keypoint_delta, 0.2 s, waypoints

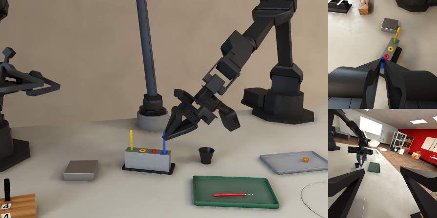R -227 147 627, 98 13 -17, -13 -31 -94, 66. L 12 277 695, -65 74 -17, -24 2 97, 4. Camera 1162, 0 29 96, 100 -1 0

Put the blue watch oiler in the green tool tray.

R500500500500500499500500500 L500499500502501496500502505
